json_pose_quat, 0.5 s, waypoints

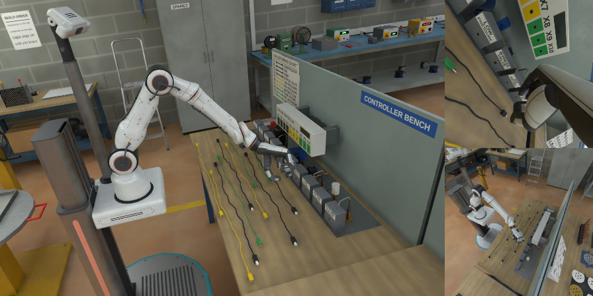R 719 -108 116, 9 -54 -84, 100 4 8, 10, tips 24 44 155, 25 89 157, 9 62 105, -14 57 94, -30 56 85. Base. Camera 278 -1170 912, 15 87 -47, 97 -22 -11
{"arm": {"position": [0.719, -0.108, 0.116], "rotation": [0.232, 0.672, 0.683, -0.168], "gripper": 0.010, "thumb": [0.024, 0.044, 0.155], "index": [0.025, 0.089, 0.157], "middle": [0.009, 0.062, 0.105], "ring": [-0.014, 0.057, 0.094], "little": [-0.030, 0.056, 0.085]}, "base": [0.000, 0.000, 0.000]}

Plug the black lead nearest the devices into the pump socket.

{"arm": {"position": [0.730, -0.209, 0.087], "rotation": [0.275, 0.629, 0.683, -0.251], "index": [0.024, 0.089, 0.157], "ring": [-0.014, 0.057, 0.093], "little": [-0.030, 0.056, 0.084]}}
